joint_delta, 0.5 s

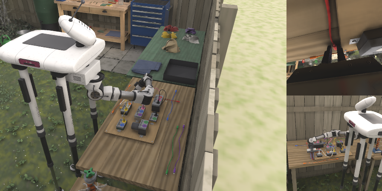R joints -25 73 -93 82 109 -76 -80, 327 525 816, -58 -1 -81, 3 -100 0, 17. Torso joints 667. Base. Camera 868 -1113 1984, -21 79 -57, 96 29 4

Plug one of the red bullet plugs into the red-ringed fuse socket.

R499500501498501498500483 B500500500
